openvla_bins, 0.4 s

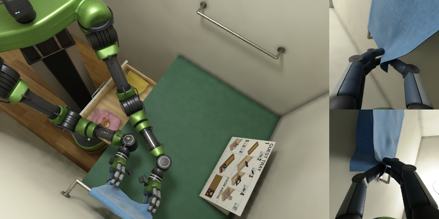R -214 312 943, 4 45 -89, 70 -65 -30, 0, tips 0 -5 146, 12 5 147, -12 4 147. L -61 419 931, -3 50 -87, -70 61 38, 0, tips 0 6 142, 12 -7 145, -12 -6 145. Base. Camera 2170, 9 -33 -94

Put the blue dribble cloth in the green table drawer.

129 128 128 129 129 126 0 128 128 128 128 128 128 128 128 128 129 126 128 129 130 127 0 128 128 128 128 128 128 128 128 128 128 128 128
